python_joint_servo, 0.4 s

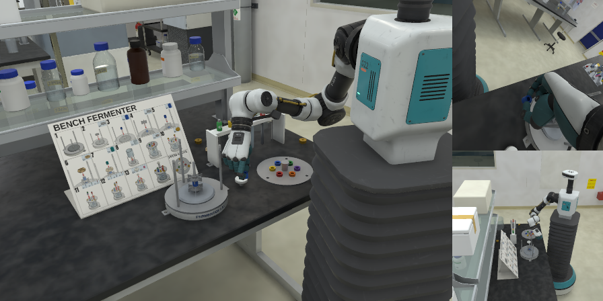R joints -12 38 133 64 -83 -31, 307 -216 104, -6 3 -100, 46 89 -1, 5, tips 17 32 107, 18 60 108, 7 45 63, -10 43 56, -22 42 51. Torso joints 448. Base. Camera 495 752 710, -12 -88 -46, -99 16 -4
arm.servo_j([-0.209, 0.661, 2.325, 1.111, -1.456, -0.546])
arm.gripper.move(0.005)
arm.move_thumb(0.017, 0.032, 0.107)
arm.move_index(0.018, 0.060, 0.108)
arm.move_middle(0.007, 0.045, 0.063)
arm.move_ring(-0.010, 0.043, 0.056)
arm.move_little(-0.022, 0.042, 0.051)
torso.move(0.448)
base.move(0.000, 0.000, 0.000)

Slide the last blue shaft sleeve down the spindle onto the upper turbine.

arm.servo_j([-0.419, 0.599, 2.269, 1.011, -1.284, -0.792])
arm.gripper.move(0.000)
arm.move_thumb(0.018, 0.038, 0.104)
arm.move_index(0.019, 0.053, 0.105)
arm.move_ring(-0.010, 0.042, 0.057)
arm.move_little(-0.021, 0.041, 0.052)
